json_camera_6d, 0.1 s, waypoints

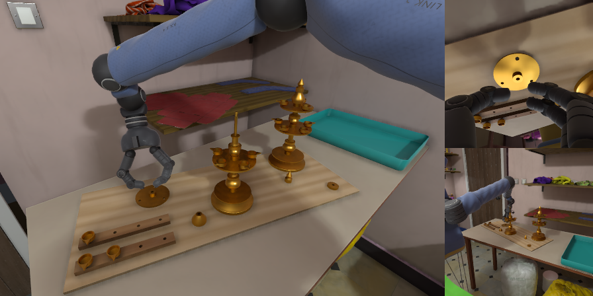R -214 114 656, 17 98 10, 98 -17 3, 28, tips 0 -26 159, 15 25 160, -15 25 160. Camera 478, 2 -87 -49
{"arm": {"position": [-0.214, 0.114, 0.656], "rotation": [-0.050, -0.093, 0.994, 0.985, -0.172, 0.033], "gripper": 0.028, "thumb": [0.000, -0.026, 0.159], "index": [0.015, 0.025, 0.160], "middle": [-0.015, 0.025, 0.160]}}

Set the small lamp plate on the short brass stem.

{"arm": {"position": [-0.216, 0.134, 0.667], "rotation": [-0.047, -0.096, 0.994, 0.984, -0.175, 0.030], "gripper": 0.029, "thumb": [0.000, -0.026, 0.159], "index": [0.015, 0.025, 0.161], "middle": [-0.015, 0.025, 0.160]}}
